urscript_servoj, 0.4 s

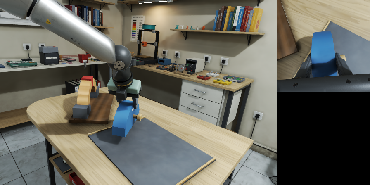R joints 48 32 25 92 17 43 -69, 613 -221 134, 43 24 -87, 49 -87 0, 50. Torso joints 428. Base. Camera 162 -710 406, 68 66 -32, 71 -70 6
servoj([0.8380, 0.5661, 0.4390, 1.6012, 0.3024, 0.7506, -1.2020])
rq_move(140)
set_torso([0.428])
set_base([0.000, 0.000, 0.0000])

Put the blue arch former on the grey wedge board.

servoj([0.9061, 0.6013, 0.4098, 1.5966, 0.3201, 0.7194, -1.2222])
rq_move(163)
set_base([0.000, 0.000, 0.0001])
